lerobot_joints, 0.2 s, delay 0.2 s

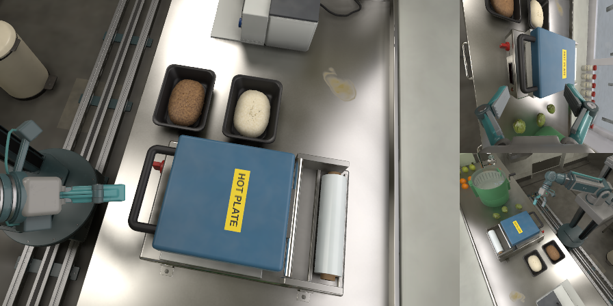R joints 25 105 4 14 35 -79 59, 604 -116 266, 59 34 -73, 78 0 63, 96. Torso joints 687. Camera 821 -218 812, -5 36 -93, 98 18 2
{"j1.pos": 24.8, "j2.pos": 105.2, "j3.pos": 4.4, "j4.pos": 14.2, "j5.pos": 34.5, "j6.pos": -79.1, "j7.pos": 59.3, "grip.pos": 100, "t1.pos": 686.8}

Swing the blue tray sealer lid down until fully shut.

{"done": true}
